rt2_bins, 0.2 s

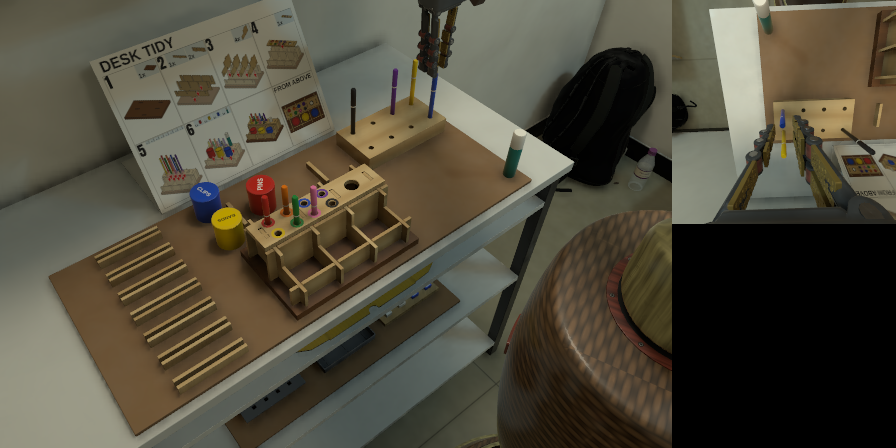R 542 -461 961, 0 1 -100, 37 93 0, 28. Base. Camera 182 521 1604, 35 -58 -74, -86 -51 -1

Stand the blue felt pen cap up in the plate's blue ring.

0 128 128 125 127 128 128 201 128 128 128
